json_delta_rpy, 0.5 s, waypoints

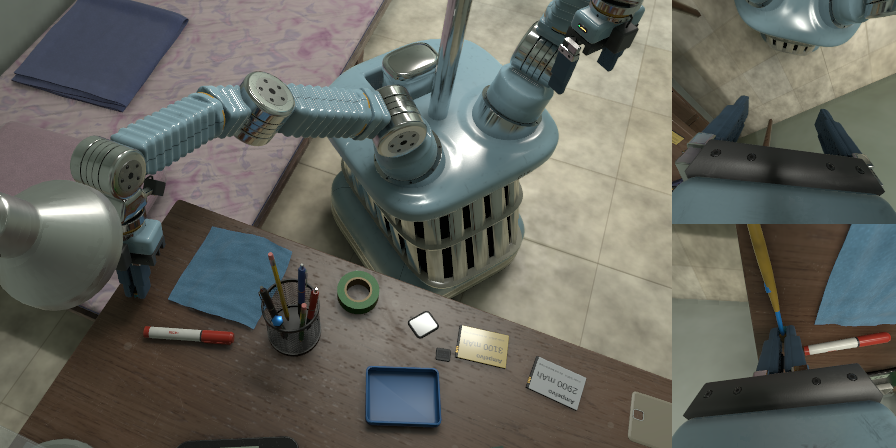R 232 -795 29, 24 -19 -95, 61 79 -1, 9. L 312 -26 176, 0 0 -100, 0 100 0, 94. Camera 754 -735 878, -47 26 -84, 50 87 0

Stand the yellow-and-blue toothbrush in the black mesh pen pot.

{"right": {"position": {"x": 8.2, "y": 54.5, "z": 22.9}, "rotation": {"roll": -0.2, "pitch": -0.1, "yaw": 34.9}}, "left": {"position": {"x": -0.1, "y": 0.1, "z": 0.1}, "rotation": {"roll": -0.1, "pitch": -0.1, "yaw": 0.0}}}
